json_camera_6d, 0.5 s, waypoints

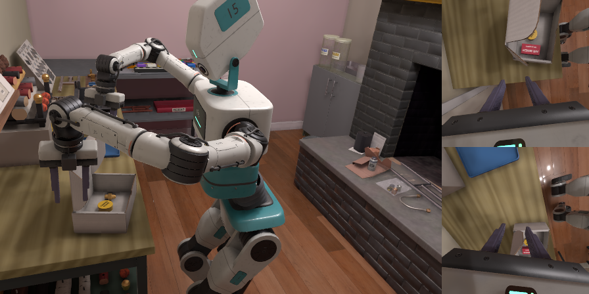R -430 -37 1298, -16 95 27, 98 19 -10, 56. L -397 130 955, -19 81 55, 93 -3 36, 56. Base. Camera 1559, 7 -90 -43
{"right": {"position": [-0.430, -0.037, 1.298], "rotation": [0.143, -0.247, 0.958, 0.976, 0.195, -0.096], "gripper": 0.056}, "left": {"position": [-0.397, 0.130, 0.955], "rotation": [-0.309, -0.581, 0.753, 0.932, -0.026, 0.362], "gripper": 0.056}, "base": [0.000, 0.000, 0.000]}

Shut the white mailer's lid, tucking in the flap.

{"right": {"position": [-0.460, -0.037, 1.274], "rotation": [-0.107, -0.340, 0.934, 0.971, 0.165, 0.171], "gripper": 0.056}, "left": {"position": [-0.432, 0.114, 0.964], "rotation": [-0.060, -0.523, 0.850, 0.971, 0.166, 0.171], "gripper": 0.056}, "base": [0.000, 0.000, -0.001]}
